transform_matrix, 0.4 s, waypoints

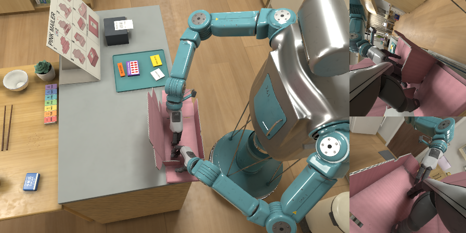R 494 -30 838, 12 -2 -99, 7 100 -1, 82, tips 15 -1 124, 20 96 125, 5 95 125. L 509 106 845, 50 -2 -87, 4 100 0, 43, tips 15 -17 125, 21 -75 125, 4 -75 126. Base. Camera 612 422 1907, -11 -44 -89, -98 18 4
right matrix: -0.990 0.073 0.124 0.494 0.071 0.997 -0.022 -0.030 -0.126 -0.013 -0.992 0.838; gripper: 0.082; thumb: 0.015 -0.001 0.124; index: 0.020 0.096 0.125; middle: 0.005 0.095 0.125
left matrix: -0.867 0.041 0.496 0.509 0.036 0.999 -0.020 0.106 -0.497 0.000 -0.868 0.845; gripper: 0.043; thumb: 0.015 -0.017 0.125; index: 0.021 -0.075 0.125; middle: 0.004 -0.075 0.126
base: 0.000 0.000 0.000

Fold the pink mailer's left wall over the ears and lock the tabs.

right matrix: -0.991 0.073 0.114 0.493 0.065 0.995 -0.074 -0.035 -0.119 -0.066 -0.991 0.822; gripper: 0.078; index: 0.022 0.088 0.126; middle: 0.004 0.096 0.125
left matrix: -0.861 0.041 0.507 0.510 0.037 0.999 -0.018 0.108 -0.507 0.003 -0.862 0.843; gripper: 0.032; thumb: 0.015 -0.023 0.125; index: 0.021 -0.070 0.125; middle: 0.004 -0.069 0.125
base: 0.000 0.000 0.001
